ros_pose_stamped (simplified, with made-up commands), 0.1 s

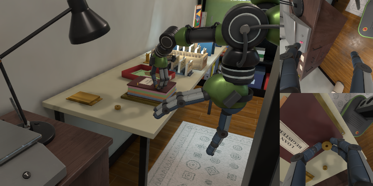R 291 -368 893, -2 1 -100, -58 82 1, 20, tips 0 -19 146, 12 17 146, -12 19 146. L 232 219 1014, 59 -1 -81, -81 0 -59, 126, tips 0 75 145, 12 -74 147, -12 -74 147. Base. Camera 306 674 1286, 6 -92 -39, -100 -8 3
right_pose: {position: {x: 0.2908, y: -0.3682, z: 0.8928}, orientation: {x: 0.303, y: -0.953, z: -0.006, w: 0.006}}
right_gripper: {position: 0.0202}
right_thumb: {thumb_x: 0.0000, thumb_y: -0.0193, thumb_z: 0.1456}
right_index: {index_x: 0.0115, index_y: 0.0174, index_z: 0.1465}
right_middle: {middle_x: -0.0115, middle_y: 0.0186, middle_z: 0.1463}
left_pose: {position: {x: 0.2320, y: 0.2192, z: 1.0140}, orientation: {x: -0.672, y: 0.673, z: -0.223, w: 0.216}}
left_gripper: {position: 0.1261}
left_thumb: {thumb_x: 0.0000, thumb_y: 0.0752, thumb_z: 0.1454}
left_index: {index_x: 0.0115, index_y: -0.0741, index_z: 0.1465}
left_middle: {middle_x: -0.0115, middle_y: -0.0741, middle_z: 0.1465}
base: {forward: 0.0000, left: 0.0000, turn_left: 0.000}

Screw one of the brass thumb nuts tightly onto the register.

right_pose: {position: {x: 0.2907, y: -0.3684, z: 0.8925}, orientation: {x: 0.236, y: -0.972, z: -0.003, w: 0.002}}
right_gripper: {position: 0.0029}
right_thumb: {thumb_x: 0.0000, thumb_y: -0.0101, thumb_z: 0.1420}
right_index: {index_x: 0.0115, index_y: 0.0119, index_z: 0.1445}
right_middle: {middle_x: -0.0115, middle_y: 0.0131, middle_z: 0.1444}
left_pose: {position: {x: 0.2321, y: 0.2193, z: 1.0140}, orientation: {x: -0.672, y: 0.673, z: -0.223, w: 0.215}}
base: {forward: -0.0002, left: 0.0000, turn_left: 0.000}
